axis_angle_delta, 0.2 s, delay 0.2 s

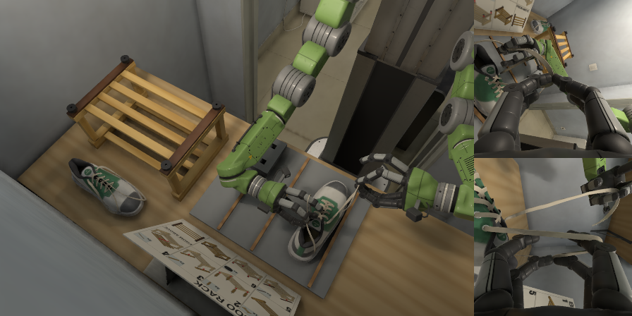R 546 21 184, -1 100 5, -1 -5 100, 40, tips 18 -27 140, 18 29 147, -18 8 132, -18 -7 132. L 452 78 310, 12 -93 -34, -37 -36 85, 0, tips 18 3 143, 18 -8 144, -18 -31 146, -18 38 146. Base. Camera 878 60 1024, -38 -31 -87, -57 82 -4

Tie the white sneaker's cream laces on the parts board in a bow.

right position: 0.2 -0.1 -0.1; rotation: -0.45 0.89 -0.06 0.2; gripper: 4.2; index: 0.0 0.2 -0.1; middle: 0.0 -0.3 -0.1; ring: 0.0 0.2 -0.2
left position: 0.5 -7.5 -0.7; rotation: -0.93 -0.17 -0.31 19.9; thumb: 0.0 -0.7 -0.4; index: 0.0 1.2 -0.6; middle: 0.0 0.0 0.0; ring: 0.0 0.0 0.0
